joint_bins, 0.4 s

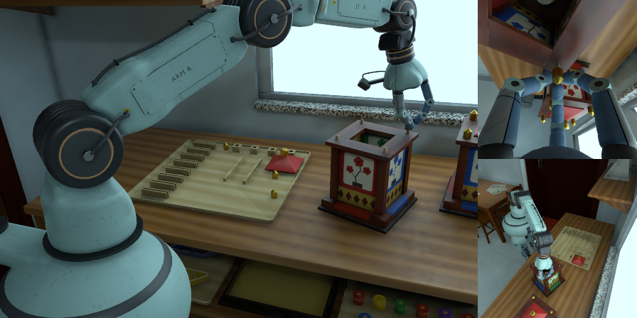R joints 38 58 42 -9 66 -14, 552 -486 227, 4 -25 -97, 93 -34 13, 10, tips 0 -15 146, 14 8 146, -6 4 142. Torso joints 322. Base. Camera -532 -497 660, 82 35 -45, 36 -93 -6

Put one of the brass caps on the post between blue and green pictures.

128 129 131 128 125 129 0 128 128 128 128 128 128 128 128 128 128 128 128 128
